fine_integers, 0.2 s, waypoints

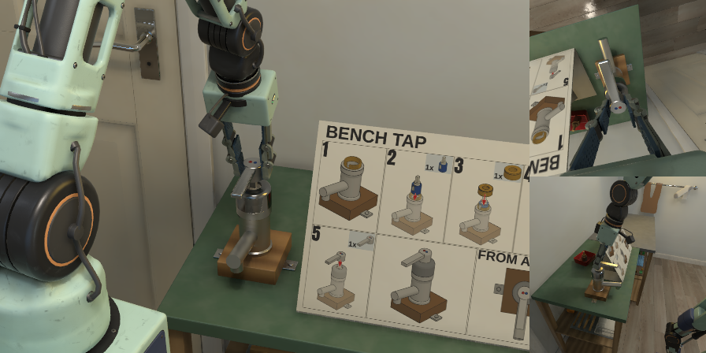R 547 2 197, 30 5 -95, -15 99 0, 33. Base. Camera -501 -497 918, 77 35 -54, 40 -91 -2
54672,165,19651,-2148,28247,405,3273,0,0,0

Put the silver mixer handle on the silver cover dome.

54686,160,19151,-2154,28247,407,44,-14,9,-1
